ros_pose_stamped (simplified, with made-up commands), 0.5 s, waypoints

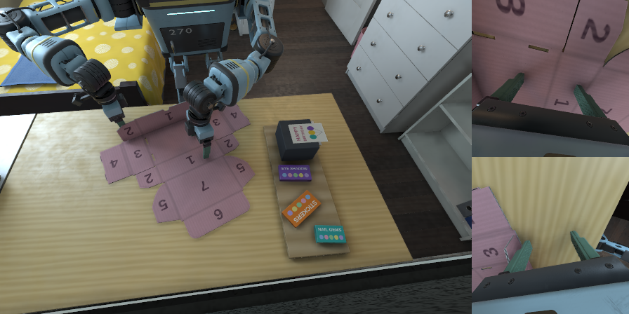R 463 -311 24, 1 1 -100, -96 -28 -1, 77. L 604 -49 16, 4 -14 -99, 96 29 0, 99. Base. Camera 1057 -25 653, -50 12 -86, 21 98 2
right_pose: {position: {x: 0.4631, y: -0.3105, z: 0.0240}, orientation: {x: -0.801, y: 0.599, z: 0.000, w: 0.006}}
right_gripper: {position: 0.0771}
left_pose: {position: {x: 0.6041, y: -0.0490, z: 0.0160}, orientation: {x: 0.594, y: 0.801, z: -0.042, w: 0.058}}
left_gripper: {position: 0.0992}
base: {forward: 0.0000, left: 0.0000, turn_left: 0.000}

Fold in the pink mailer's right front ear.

right_pose: {position: {x: 0.5206, y: -0.2690, z: 0.0244}, orientation: {x: -0.800, y: 0.600, z: -0.001, w: 0.006}}
right_gripper: {position: 0.0764}
left_pose: {position: {x: 0.6030, y: -0.0497, z: 0.0051}, orientation: {x: 0.597, y: 0.799, z: -0.043, w: 0.056}}
left_gripper: {position: 0.1004}
